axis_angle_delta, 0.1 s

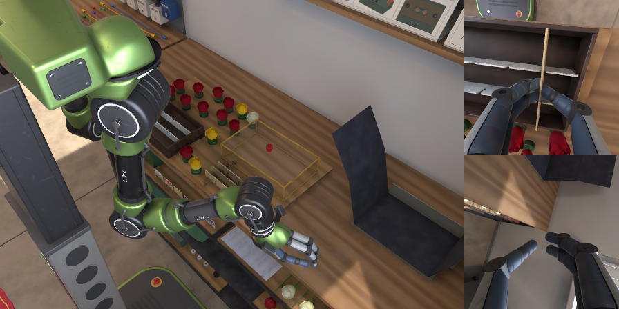R 281 -536 247, 42 -67 -61, 33 -51 79, 13, tips 0 -15 146, 12 14 146, -12 14 147. L 454 422 66, 0 -10 -100, -1 100 -10, 0, tips 0 5 144, 12 -7 146, -12 -7 146. Base. Camera -203 -835 1164, 46 53 -71, 74 -68 -3

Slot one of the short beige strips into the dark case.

right position: 0.0 0.0 0.0; gripper: 1.2; thumb: 0.0 0.0 0.0; index: 0.0 0.0 0.0; middle: 0.0 0.0 0.0
left position: 0.0 0.0 -0.7; thumb: 0.0 -2.8 -1.8; index: 0.0 2.5 -1.5; middle: 0.0 2.6 -1.5
base: 0.0 0.0 0.0
